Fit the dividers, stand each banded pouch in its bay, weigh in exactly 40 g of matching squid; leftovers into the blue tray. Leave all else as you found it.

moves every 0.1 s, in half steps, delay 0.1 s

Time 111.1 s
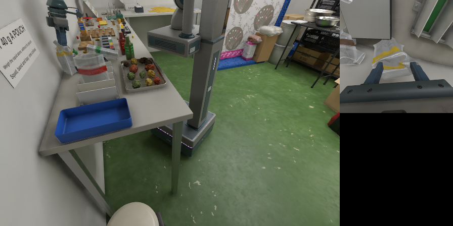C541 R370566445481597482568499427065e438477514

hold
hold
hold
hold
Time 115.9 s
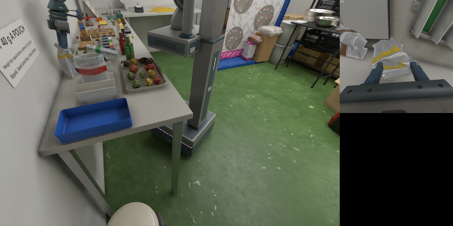C541 R371569443481597482568500427065e438478513

R513498474
R513496474
R515496475
R515496475
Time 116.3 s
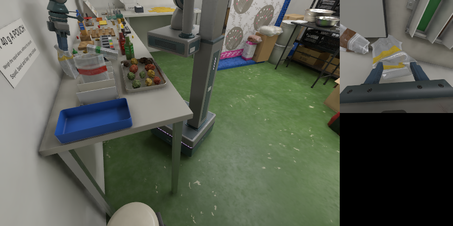C541 R373569438481597483568500427065e438479509

R513496474
R513496474
R509496482
hold
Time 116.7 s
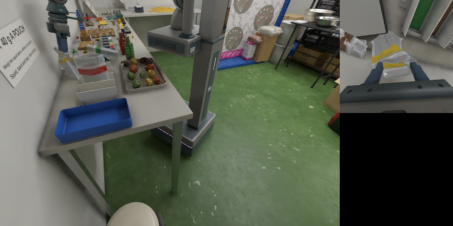C541 R376570434481597483568500427065e439479506

hold
hold
hold
hold
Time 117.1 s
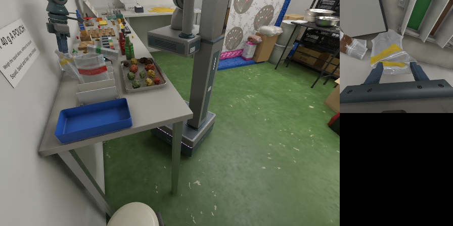C541 R376570433481597483568500427065e439479505

hold
hold
hold
hold
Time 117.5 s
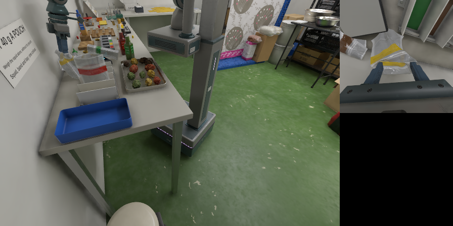C541 R376570433481597483568500427065e439479505

hold
hold
hold
hold
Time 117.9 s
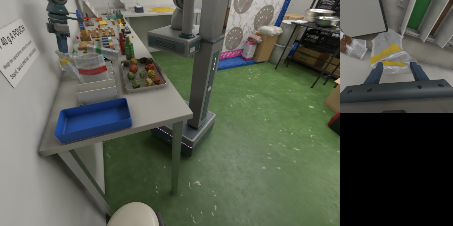C541 R376570433481597483568500427065e439479505

hold
hold
hold
hold
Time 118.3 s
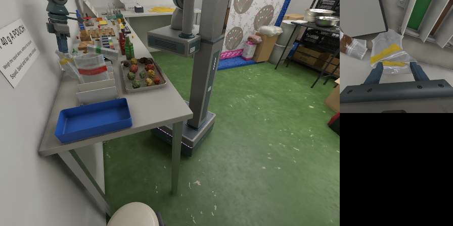C541 R376570433481597483568500427065e439479505

hold
hold
hold
hold
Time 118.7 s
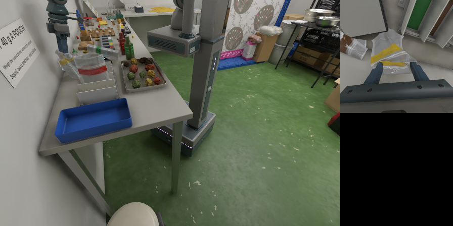C541 R376570433481597483568500427065e439479505

hold
hold
hold
hold
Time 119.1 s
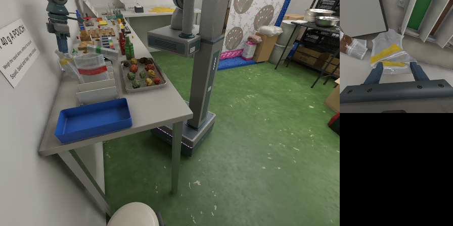C541 R376570433481597483568500427065e439479505

hold
hold
hold
hold
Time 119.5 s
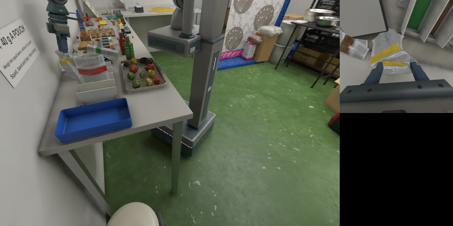C541 R376570433481597483568500427065e439479505

hold
hold
R500494477492500508500
R497496456486500515500
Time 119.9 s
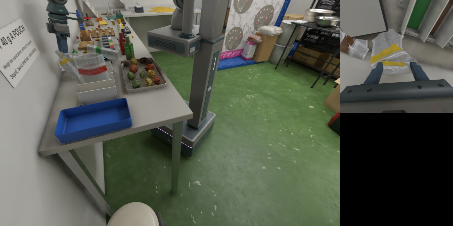C541 R376570433481597483568500427065e439479505

R496496445483500516500
R496496451486500515500
R496502474491500510500
hold
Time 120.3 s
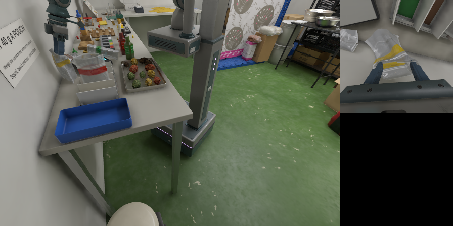C541 R375569423472592474568500427065e441478502

R500500500
hold
hold
hold
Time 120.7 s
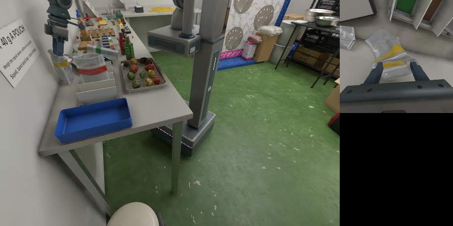C541 R375569422470591472568500427065e441478501

hold
hold
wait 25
R512474495501500498500
R523450490502500499500
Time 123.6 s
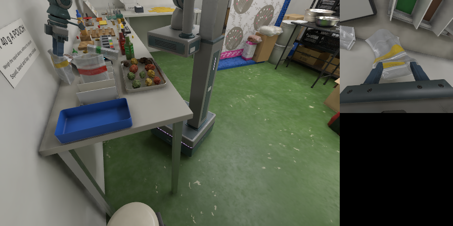C541 R375569422470591472568500427066e441478502

R533434477503500497500
R535436468503500497500
R536446449503496497500
R540458434503494497500
